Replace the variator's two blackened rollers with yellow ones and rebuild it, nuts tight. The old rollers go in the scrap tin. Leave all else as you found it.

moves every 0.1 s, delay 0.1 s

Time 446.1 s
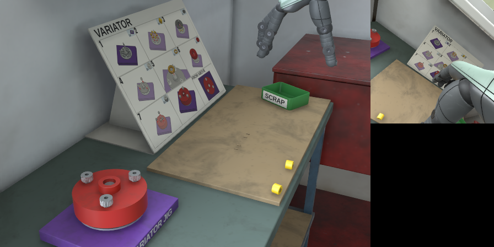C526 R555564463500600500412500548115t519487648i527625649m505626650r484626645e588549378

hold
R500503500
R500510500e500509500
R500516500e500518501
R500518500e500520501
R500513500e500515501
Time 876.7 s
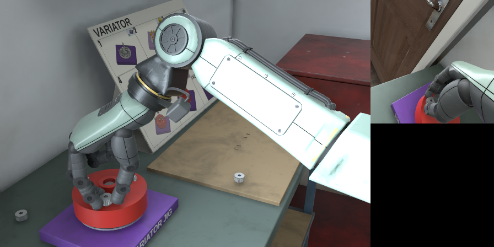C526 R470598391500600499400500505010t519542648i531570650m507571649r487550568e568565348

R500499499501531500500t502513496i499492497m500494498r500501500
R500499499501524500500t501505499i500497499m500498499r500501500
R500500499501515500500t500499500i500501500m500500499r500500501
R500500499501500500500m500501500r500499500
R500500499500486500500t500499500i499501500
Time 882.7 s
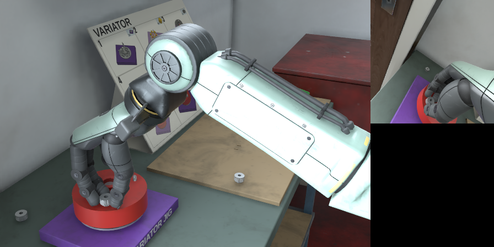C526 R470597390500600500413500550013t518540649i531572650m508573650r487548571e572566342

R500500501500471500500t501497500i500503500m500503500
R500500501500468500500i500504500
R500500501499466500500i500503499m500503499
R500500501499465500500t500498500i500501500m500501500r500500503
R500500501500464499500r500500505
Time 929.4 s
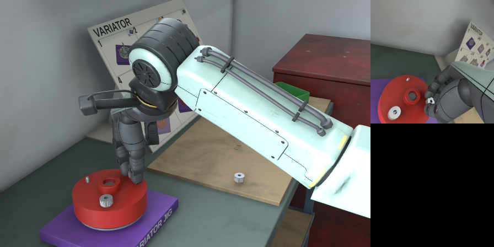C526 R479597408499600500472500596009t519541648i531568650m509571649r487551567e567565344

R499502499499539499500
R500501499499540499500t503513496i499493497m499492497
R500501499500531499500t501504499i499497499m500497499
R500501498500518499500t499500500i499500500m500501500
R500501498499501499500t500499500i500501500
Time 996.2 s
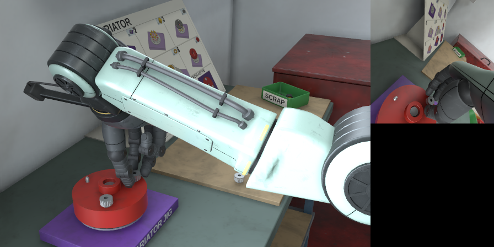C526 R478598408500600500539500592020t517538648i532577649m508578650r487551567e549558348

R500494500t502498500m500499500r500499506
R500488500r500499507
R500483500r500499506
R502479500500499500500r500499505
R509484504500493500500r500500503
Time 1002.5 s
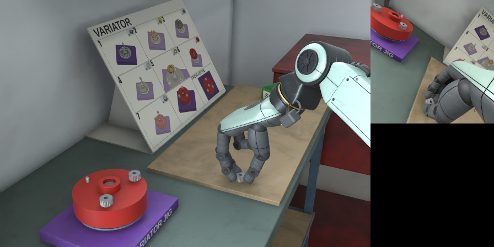C526 R527612431500600500417500555011t519539648i530568649m508570649r487549571e586568339

R499463500500487500500t501513496m500492497
R494461499500483500500t501515495i499492497m500491496r500501498
R489465497500481499500t501517495i498492497r500501499
R482472494499481499500m499491496
R475479491499481500500
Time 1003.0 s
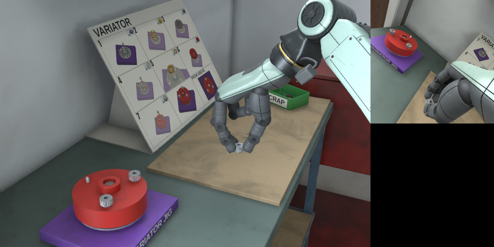C526 R524594430500600501406500534010t519540648i531567649m509570649r487551568e583567349

R467487488499481500500t502517495
R460494486499481500500
R457498485499481500500
R456499485500481501500
R455500484500481501500
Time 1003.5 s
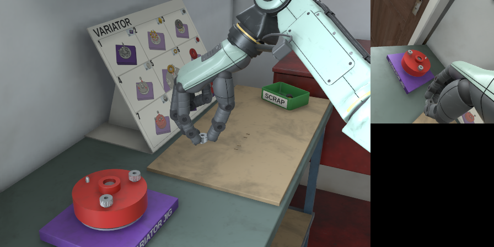C526 R506588424501600500400501498010t519540648i530568649m508570649r487551568e574563360

R455500484499482501500
R456499485499482501500
R456499485500481501500
R455500485500481501500
R456501485500482501500
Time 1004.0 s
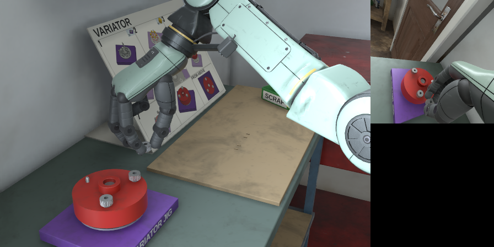C526 R481588415501600500407501463010t519540648i530568649m508570649r487551568e559557369

R460503486500482501500
R465507487500482501500
R475511491500486501500
R486513496500490501500
R495509499500494501500
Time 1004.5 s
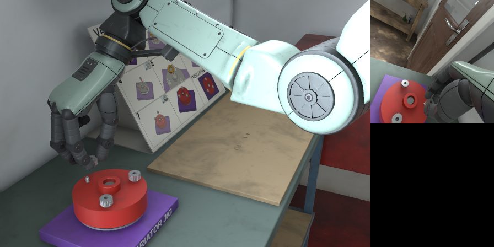C526 R461591408501600500425500434010t519540648i530568649m508570649r487551568e543546375

hold
hold
R500502498
R500504498
R500506499
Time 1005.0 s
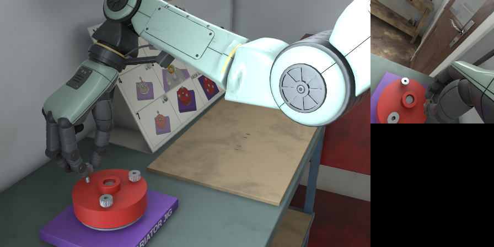C526 R459594408500600500428500430010t519540648i530568649m508570649r487551568e541545376

R500506500
R500506500
R500505500
hold
hold
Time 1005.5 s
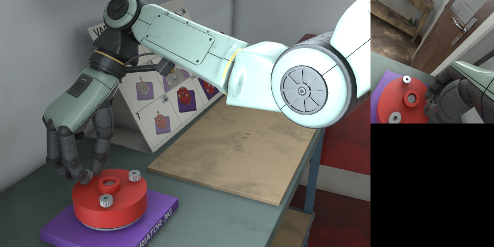C526 R459597407500600500428500430010t519540648i530568649m508570649r487551568e542545375

R500502499500508500500
R500502499500518500500
R501502499500528500500
R501502499500536499500
R501502499500538500500
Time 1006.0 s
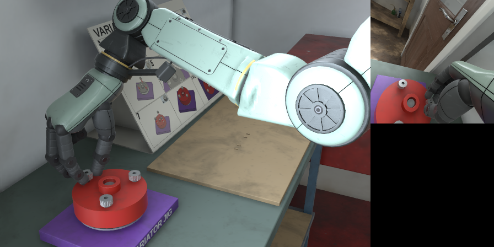C526 R459597407500600500413500451010t519540648i530567649m508570649r487551568e547551370

R501502499500537500500
R501502499500536500500
R501502499500534500500
R501502498501533500500
R501502498501533500500
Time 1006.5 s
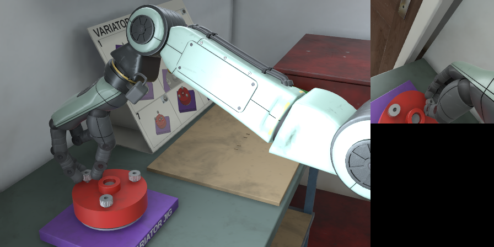C526 R459597407500600499402500517010t519540648i530568649m508570649r487551568e557560357

R501502498500532500500
R501502499500532500500
R501502498500532499500
R501502498500531499500
R501502498500532499500
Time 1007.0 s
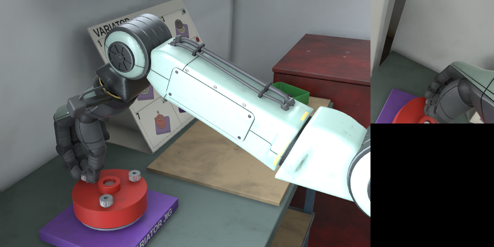C526 R459597407499600500430500571009t519541648i531568649m508571650r487551568e557561350

R501502498500535499500
R500502498500536499500
R500502498500537499500
R500502498500537499500t501512496i499493498m500491496
R500502498500530499500t500505499i500497499m500497499
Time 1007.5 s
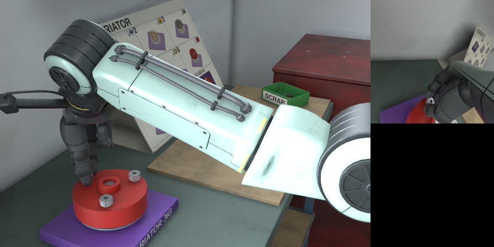C526 R459597407499600500488500599009t519541648i531569650m508571650r487551568e546557348

R500501498500519499500t500499500i499500500m500501500
R500499499500502499500i499501500
R501498500500487499500t500499500
R501498500500475500500t500499500i500501500m500500499
R501498500499466500500t500497500i500502500m500502500
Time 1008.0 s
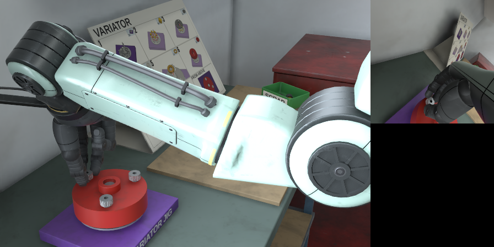C526 R459597407500600500508500600013t519539648i531571650m508573650r487551568e541554349

R501499500500463500500t500497500i500502499m500503500
R501500500500465501500i500502499
R501500500500466501500t501500500r500500501
R500500501500467501500
R500500501500467501500i500502500r500498506
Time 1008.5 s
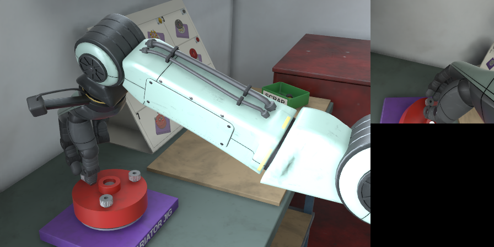C526 R459596407501600500445500584019t518536648i531574649m508576650r487551568e554561349

R501500501499468501500t500500501r500499506
R501499501499468500500r500499506
R500500500499468500500i500501501r500499506
R500500500499468501500t500498500
R501500501499468501500
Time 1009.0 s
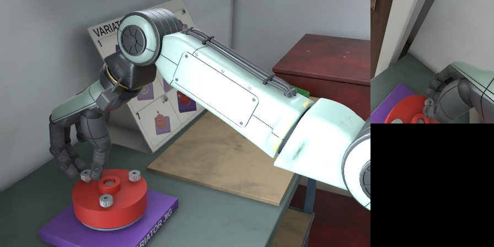C526 R459596407501600500407500536019t519538649i531576650m508576650r487549576e557561354

R501500502500467500500
R501501501499465500500t500498500
R500500500499463500500t500502500i500497500m500498500r500500501
R500499501499462500500t500506500i500494500m500495500
R500499501499462499500i500494500r500500501
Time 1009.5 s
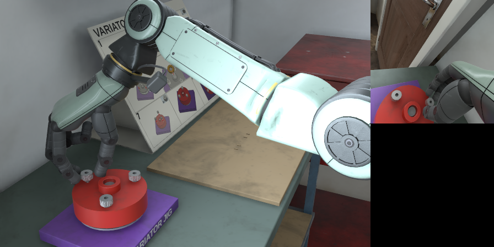C526 R459597407500600501404500471021t519536649i531576650m508576650r487549579e551555365

R500501501499470499500t500505500i500493500m500495500
R500503501499481500500t500500499i500493500m500498500
R501503500499497500500t500505499i499497499m500498499
R501502500500513499500t501513496i498495497m500496498r500500498
R501501500500526499500t502520494i498492496m500493496r500500496
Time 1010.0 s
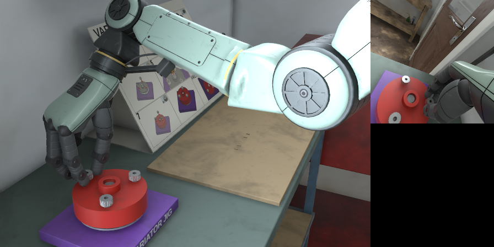C526 R459597408499600500425500434012t520539649i531569651m508570650r487549579e542546375

R501501500500535500500t503520493i498490496m500492496
R501501499500538500500r500500497
R500501499500537500500t502518494r500500497
R500501499500536500500m499491496r500500497
R500500498501534500500r500500497
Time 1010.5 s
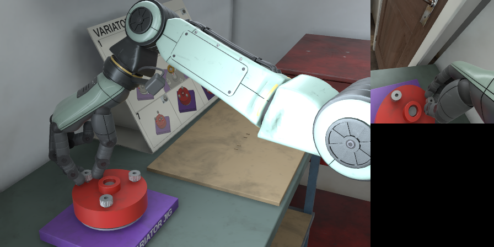C526 R459597408501600500401500489009t519542648i531570650m508571649r487549575e553557363

R500500499501533500500t503518494r500501497
R500500499500533501500
R500500499501533500500r500501497
R500500499501532500500
R500500499500532500500r500501498
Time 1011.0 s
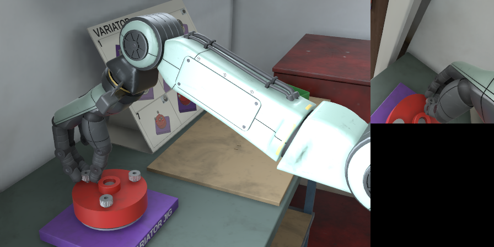C526 R459597407500600500413500550009t519542648i531570650m507570649r487550570e558561352

R499500499500532500500
R499500499501532499500r500502499
R499500499501534499500
R499500499500536500500
R499500499500537500500
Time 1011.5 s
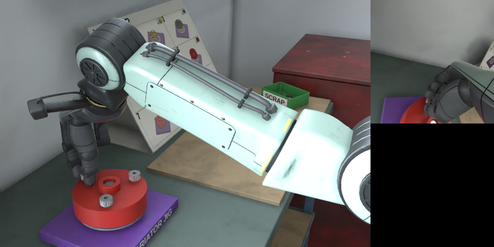C526 R459597407500600500458500591009t519542648i531570650m507570649r487552568e553560348

R499500499500538499500t503516495m500493497
R499500499500532499500t501507498i499496499m500497499
R499500499500521499500t500499500i500501500m499500500
R500498499500506500500m500501500
R501496500500491500500t500499500
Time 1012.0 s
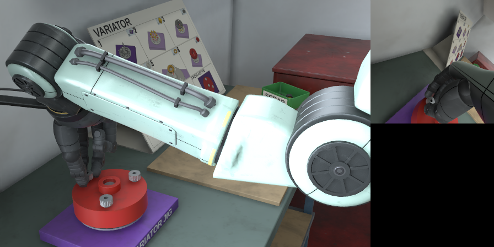C526 R459598407500600500516500599011t519541648i531571650m507571650r487552568e539553349

R501496501500477500500t500499500i500500499m501500500
R500498500500467500500t500498500i500501500m500501500
R500499500500463500500t500496500i500504500m500504500
R500499500500464500500m500504499
R501500501500466501500t500499500i500502500m500503499
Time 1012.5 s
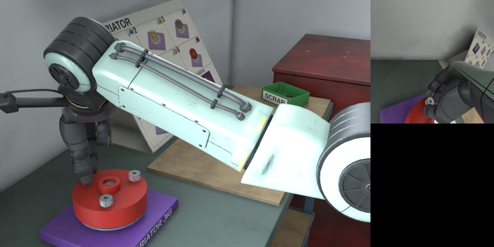C526 R459596407501600500471500596016t519538648i531573650m507574650r487552568e549558348

R501500501500467501500i500502500m501500500r500498505
R501500500500467501500t501500500r500499506
R500500500499468501500i500501500r500499506
R500500501499469501500r500499506
R500500501499469500500r500498505
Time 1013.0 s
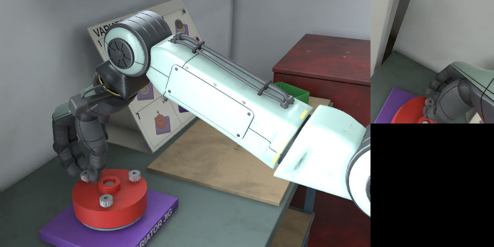C526 R459596407500600501420500559020t520537648i531577650m508576650r487551573e557561351

R501501501499468500500r500498504
R501501500499468500500
R500500500499467500500
R500500501499465500500t499498501
R500500501499464500500t499499500i500498499r500500501
